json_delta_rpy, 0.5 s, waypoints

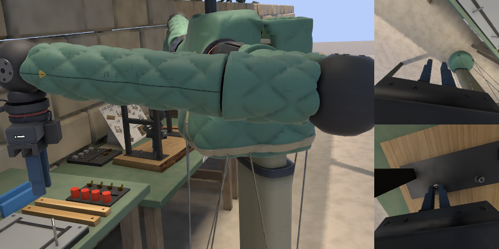R 112 -776 783, 14 13 -98, 68 -73 0, 12. L 599 532 1222, 0 0 -100, -24 -97 0, 22. Base. Camera 530 1209 1491, -28 -92 -27, -95 31 -6

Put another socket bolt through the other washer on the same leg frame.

{"right": {"position": {"x": 1.1, "y": 2.0, "z": -1.5}, "rotation": {"roll": 0.2, "pitch": 0.1, "yaw": -0.1}, "grip": 0.20}, "left": {"position": {"x": -0.2, "y": -0.1, "z": 0.1}, "rotation": {"roll": -0.1, "pitch": -0.1, "yaw": 0.0}}, "base": {"forward": 0.4, "left": 0.7, "turn_left": 0.0}}
